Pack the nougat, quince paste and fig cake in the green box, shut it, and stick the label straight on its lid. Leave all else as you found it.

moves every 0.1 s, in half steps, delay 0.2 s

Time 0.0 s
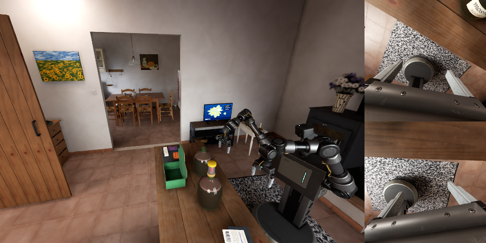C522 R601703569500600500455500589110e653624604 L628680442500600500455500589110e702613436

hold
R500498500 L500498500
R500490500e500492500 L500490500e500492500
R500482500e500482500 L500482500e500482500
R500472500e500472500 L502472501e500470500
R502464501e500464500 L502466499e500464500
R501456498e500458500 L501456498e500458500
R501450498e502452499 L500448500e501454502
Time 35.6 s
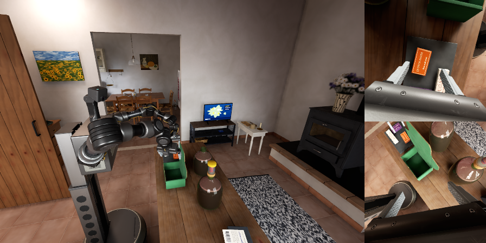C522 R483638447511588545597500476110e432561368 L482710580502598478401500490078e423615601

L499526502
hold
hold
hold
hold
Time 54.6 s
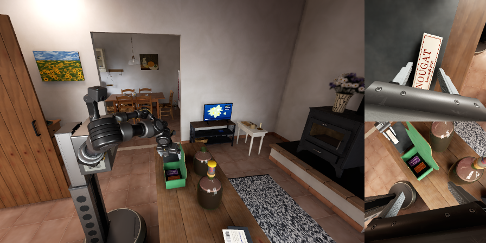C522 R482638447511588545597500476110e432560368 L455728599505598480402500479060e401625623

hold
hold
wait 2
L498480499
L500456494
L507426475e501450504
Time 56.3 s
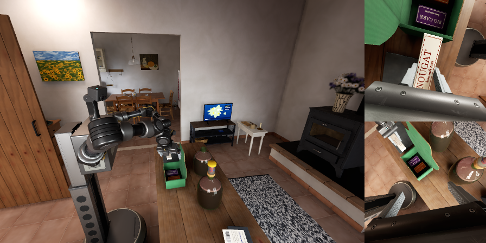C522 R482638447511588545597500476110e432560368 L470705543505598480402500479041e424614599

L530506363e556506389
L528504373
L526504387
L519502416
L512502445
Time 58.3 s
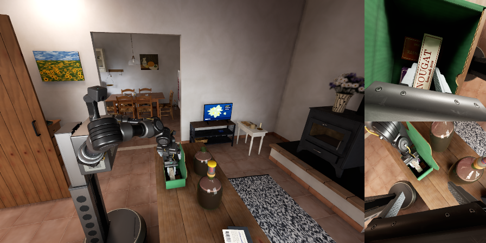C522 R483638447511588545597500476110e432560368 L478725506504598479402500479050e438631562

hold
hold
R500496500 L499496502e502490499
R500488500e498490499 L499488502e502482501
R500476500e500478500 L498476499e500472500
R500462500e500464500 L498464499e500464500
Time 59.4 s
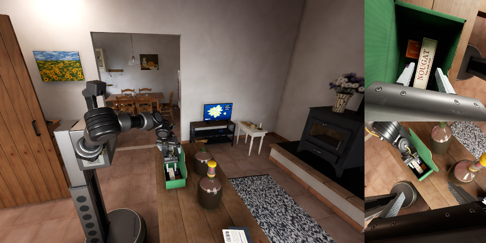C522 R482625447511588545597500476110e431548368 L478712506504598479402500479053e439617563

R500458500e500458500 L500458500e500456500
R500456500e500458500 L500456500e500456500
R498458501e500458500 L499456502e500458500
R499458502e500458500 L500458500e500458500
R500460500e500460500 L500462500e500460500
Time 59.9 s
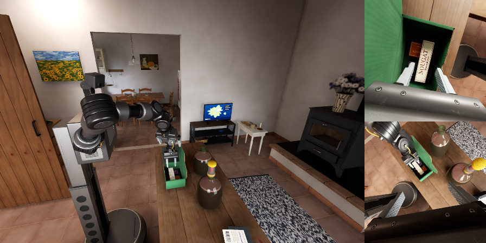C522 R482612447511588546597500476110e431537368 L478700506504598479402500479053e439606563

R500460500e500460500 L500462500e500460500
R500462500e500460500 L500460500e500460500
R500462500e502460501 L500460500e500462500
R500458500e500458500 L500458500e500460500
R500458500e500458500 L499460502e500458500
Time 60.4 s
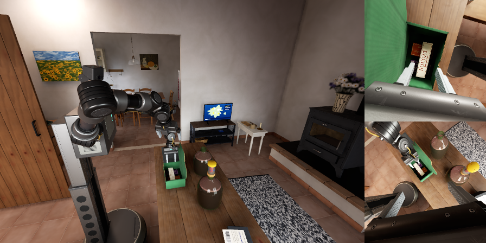C522 R483602447511588545597500476110e431527369 L478690506504598479402500479053e439596563

R498466499e502462499 L499466502e500462500
R498478499e506472500 L500478500e499474498
hold
hold
hold
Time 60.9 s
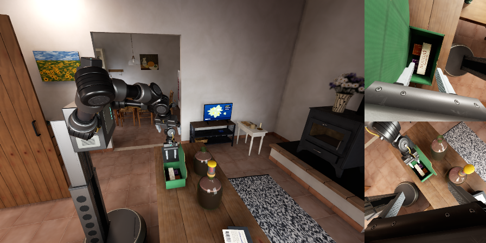C522 R482596447511588545597500476110e432519368 L478684506504598479402500479053e438588562

hold
R499498502
hold
R501498498
R503496490501502498500
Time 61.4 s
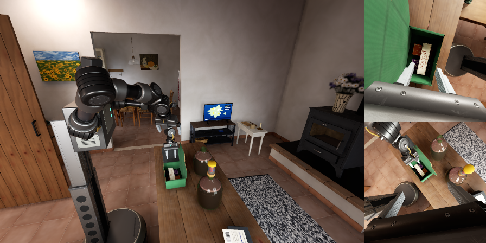C522 R482596447511588545597500476110e432519368 L478684506504598479402500479053e438588562

R506494479499504496500
R507492469499508496500
R508490459499510496500e475494480 L498498499
R511488449498512493500e468494476
R512486439498512491500e461498470
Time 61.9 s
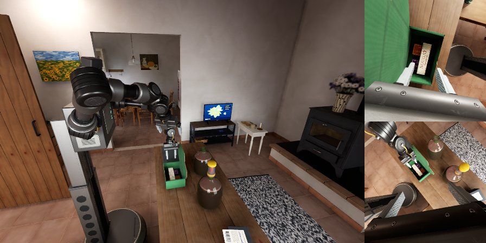C522 R484595441516588545596497471110e428519365 L478684506504598479402500479053e438588562

R512486431499514489500e457504462
R510486424499516489500e454506459
R508488419498518491500e450510458
R505492414498520491500e447516455
R499496412500520492500e443524452
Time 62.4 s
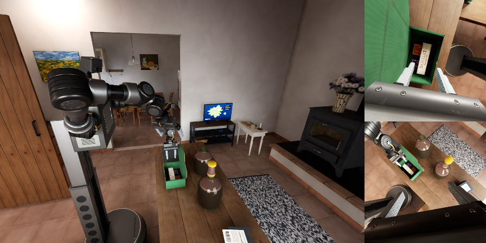C522 R487591422529586541590489459110e417520355 L478684506504598479402500479053e438588562

R495500411503518490500e442530449
R492508414502518492500e444536450
R489516419502518492500e448544451
R485524425504516495500e452554452
R484530435506514495500e457560456
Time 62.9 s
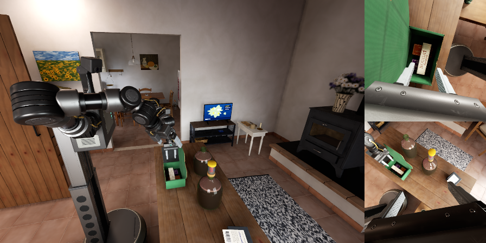C522 R486593400542583537581484444110e403529342 L478684506504598479402500479053e438588562

R483538447505512497500e465566458
R483544459505508497500e475570465
R485550475504504499500e483574468
R486554490504500499500e492578472
R489554503504498499500e502576480
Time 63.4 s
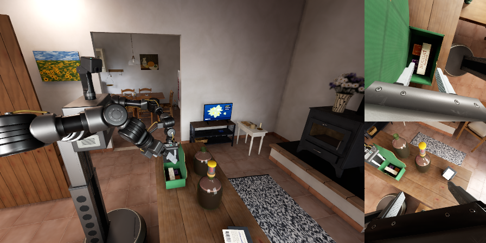C522 R481604387548579538576485436110e394547331 L478684506504598479402500479053e438588562

R491552516504494501500e513574485
R494550527502490501500e524574490
R497548539500486500500e533570495
R501542546498484499500e543562502
R502536551494482498500e546550506
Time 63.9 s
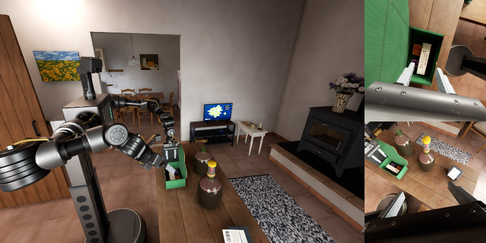C522 R480617393545578543581486443110e398566327 L478683506504598479402500479053e438588562

R502530555493480496500e551544511
R502526557491478495500e552538515
R502518555489478495500e555526519 Le502498501
R504514551487478494500e555516519
R504508549486478492500e556508523 Le499500502
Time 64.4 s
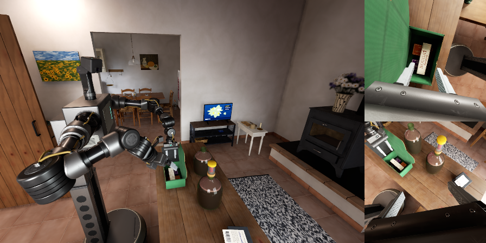C522 R481624406539580545589479459110e410577331 L478684506504598479402500479053e438588562

R505504545486478492500e554502522
R505502539486480492500e548494523 Le500496500
R505500533484480491500e544488521
R505496526484482491500e539484522 Le500498500
R504494522484484491500e535480523
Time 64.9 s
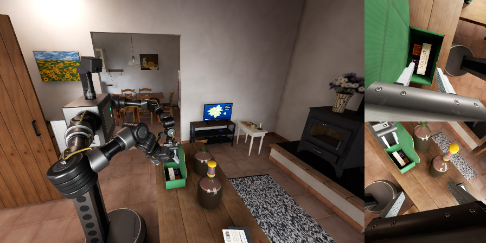C522 R482625417538583541593468480110e423577336 L478683506504598479402500479053e439587562

R504494516486488492500e528482519
R504492514488488492500e524484518
R505494510489490495500e522486517
R504496507489492495500e519484514
R503496505491494495500
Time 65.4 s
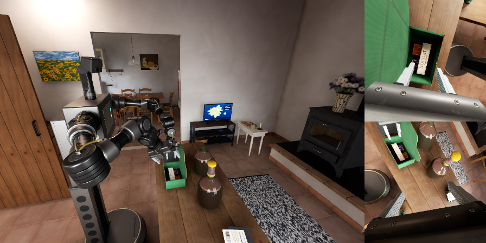C522 R483624420539585536592460495110e431572341 L478684506504598479402500479053e439587562

R501496504495496496500
hold
hold
hold
R506512514499500502460 L496496513501500498481
R515526534497498503460 L493494531
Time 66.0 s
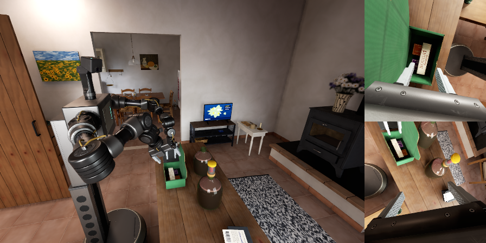C522 R484623421540585534591458498110e433571343 L478684506504598479402500479053e439587562

R526548560496496507460 L490490553500500500500
R533564579492494512460 L488486569
R537578592487492521460e598510604 L487482586502502501500
R540584597483488528460 L487482594504502501500
R539588599482486532471e595502643 L496482599
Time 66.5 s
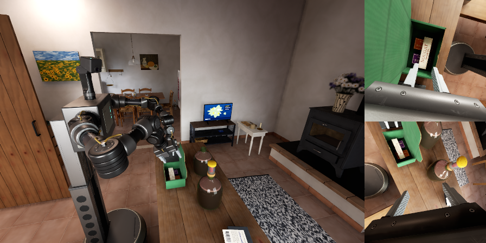C522 R489634434532589532594465503070e450573358 L475681517505598480402501479034e436584575

R537588599484486533500e581506649 L509480597503500503500
R541588594485486529500 L526482587
R541590587487488523500 L545486572502500501500
R540592575491492516500 L558492551
R537588557495496509500 L562496529
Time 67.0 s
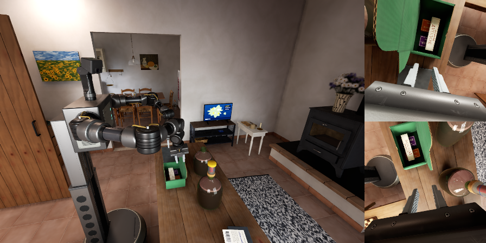C522 R500658459503598520598494518034e470578398 L478676542504598482402500480034e431580587

R529570536 L553498512
R518548518 L537498501
R509524505 L517498499
R502508501 L504498499
hold
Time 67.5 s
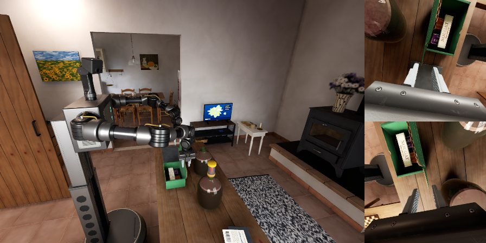C522 R507676470496599516598501521034e472587416 L491676547504598482402500480034e435581579

hold
R499514504 L501516498
R500530506 L502532494502498501500
R498542506502500501500 L500546492
R500544508 L502546492
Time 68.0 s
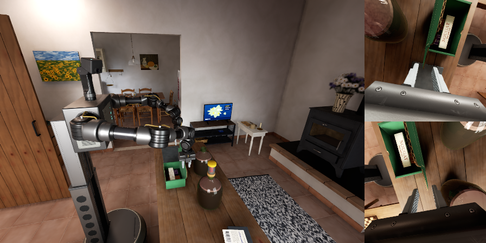C522 R507678471497599517598500521034e471589417 L491678547504598483402500480034e435583577

R498542508 L500544492
R498534508 L500536494
R499518504 L499522498
hold
hold
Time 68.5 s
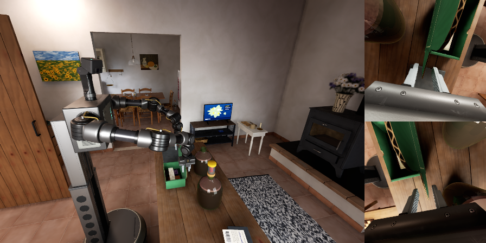C522 R507688473496598517598500521034e471596420 L491689545503599483402500479034e436591573

R500500500500500500466 L501498498500498500466
hold
R500500500 L500500500500500500500
hold
hold
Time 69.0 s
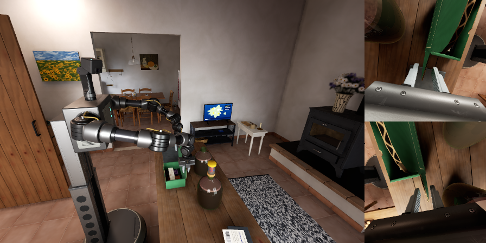C522 R507688473496598517598500521011e471596420 L491688545504599483402500479028e436591573

hold
hold
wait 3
L496498499
hold
hold
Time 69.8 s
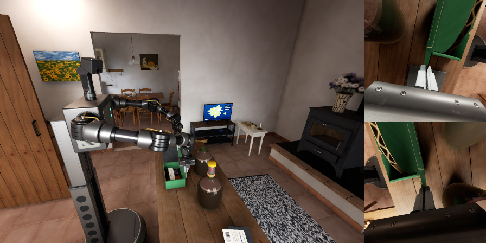C522 R507688473497598517598500521002e471596420 L491689545504599484402500479002e436591573

hold
R496498499500506500500 L496498499500494500500
R494498498500514500500 L494498498500486500500
R490498499500526500500 L490498497500476500500
R485498500500534500500 L487498496500468500500
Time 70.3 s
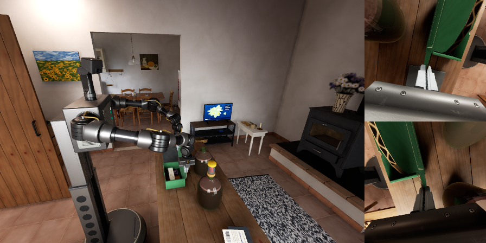C522 R506688473497598517599500516002e470596418 L491689545505599484403500474002e435591575

R481500501500542500500 L483500493500458500500
R479500502499548502500 L482500490498450499500
R478500504501552502500 L483500489498446499500
R479500506501552502500 L483498487498448499500e493508517
R479498506500554500500 L484498485498448499500e495506511
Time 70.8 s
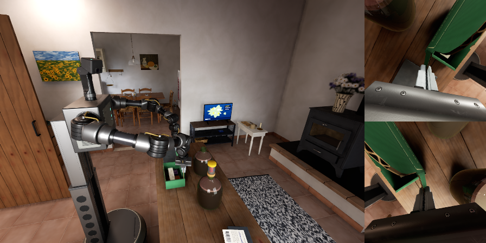C522 R502688473504598517598500478002e469600412 L487689543511599487420501440002e432593581

R479500508500554500500 L486500483498448499500
R478500510502552501500e498510501 L487500481499448498500
R480502513502552499500 L485502481499448496500
R477502514504552495500 L485502479498448491500
R475504513505552491500 L483504478499448489500
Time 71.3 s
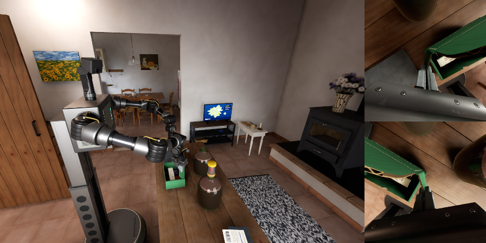C522 R497688475513598514577499436002e468603410 L483689539517598494456502410002e431596583

R475506515507550490500 L484506476498448485500
R475508515508550488500 L484508476497450482500
R475510515511548484500 L484510476496452480500e497526491
R475510515511546483500 L483512478497454476500e498526487
R473516513515540477500 L479516479498460472500
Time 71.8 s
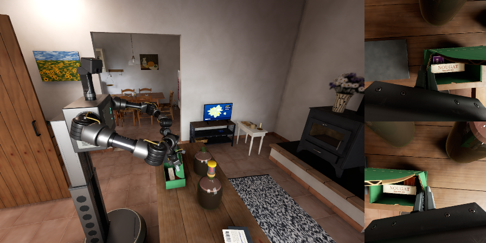C522 R491690478531595510540497408002e466610412 L479690534531595503501503400002e430603581

R471522508515532471500e486540506 L477522480500470466500
R468530503515518463500e476554491 L473530486502484459500e473570498
R468532501513504456500e467562471 L470534489506496454500e459584511
R469534499509498457500e474542469 L471534491509500457500e461570513
R473528498506500464500e499498496 L478530491508500465500e482536503
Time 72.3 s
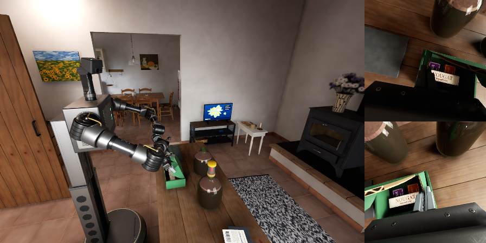C522 R485696480560579512517502402002e461623411 L474696530559580514524499403002e425617580

R482522497506500475500e518470524 L483524493506502475500e500504492
R492516500503498484500 L490516497505502483500e512492487
R498510499 L496510499503502490500e507494490
R500504500499498498500 Le504496495
hold
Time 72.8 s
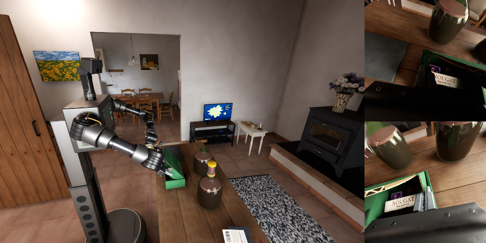C522 R481701479575564515517503402002e463619415 L470701529574565517525497403002e424621579

hold
R500500500 L499500498502502501512
hold
hold
hold
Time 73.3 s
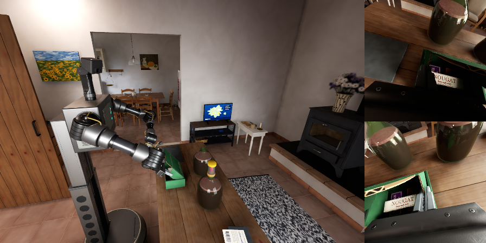C522 R481701479575564515518503402002e463619415 L470701529575564517524498403014e424621579

L498498499
L484490497
L471478493500500500512
L459466492496500499500
L458462494492500498500
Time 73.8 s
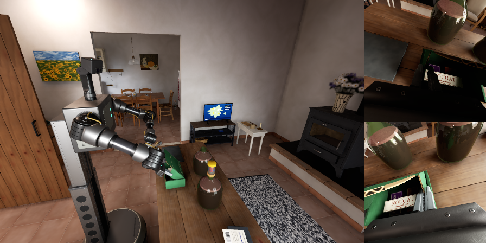C522 R481701479575564515518503402002e463619415 L466698528575564517524498403026e421623581

L474470496482502497500
L494482500471502493500e551398505
L505490506470500495500e567378487
L504494507475500499500e553400470
L503496503479502500500e540422470
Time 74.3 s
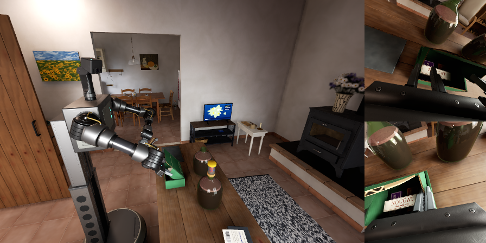C522 R481701479575564515518502402002e463619415 L461693527577564504523478405026e426611585

L501496502482502499500e514462496
L501496502481502501500e481510536
L500494506475502499500e452544569
L504490507458502500500e434548587
L507484506442504499500e416546600
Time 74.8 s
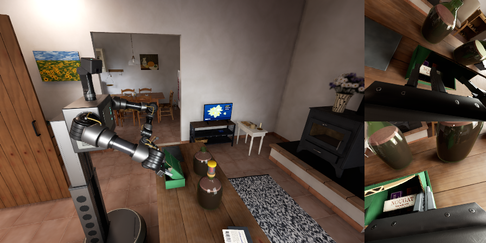C522 R481701479575564515518502402002e463619415 L461691528577563490521460411026e426605589

L508480502432506503500e405536603
L503484503431508507500e401532594
L503484505430508512500e406528578
L501484502432510517500e413528560
L499484502433512522500e426524545
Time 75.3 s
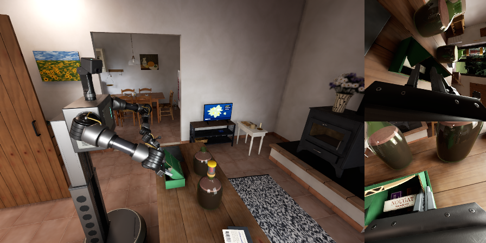C522 R481701479575564515518502402002e463619415 L463687529572551452522418447026e404614612

L498484506436514525500e450516527
L496484505437516529500e473508515
L496484505440518532500e480516504
L496484505442522535500e475528499
L498482508446524534500e467548490
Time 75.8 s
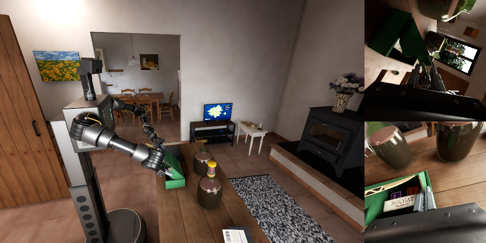C522 R481701479575564515518502402002e463619415 L462683530555532423538408489026e392619618

L498480508452524534500e464562481
L497480510459522534500e471564472
L497480511464522531500e489552467
L497480511469520528500e509534469
L500482500477518522500e521520471
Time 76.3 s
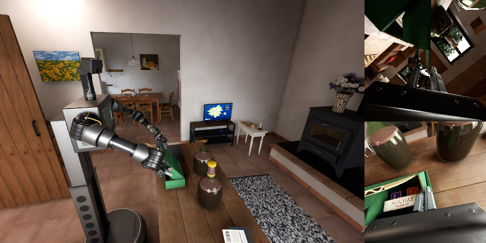C522 R481701479575564515518502402002e463619415 L461678533530508405566427515026e385632613

L503488489483514516500e525514472
L509494471491508508500e523514471
L511498455e517518472
L511500449e511522470
L509500457500500500474e509520471
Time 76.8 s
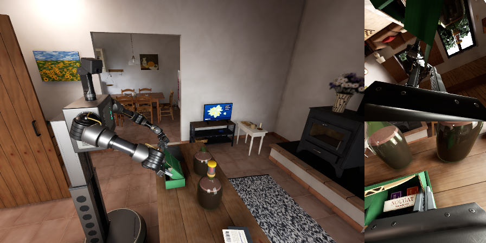C522 R481701479575564515518502402002e463619415 L463676526521500402575435516026e390637605

L506500473e506514481
hold
L501500498
hold
hold
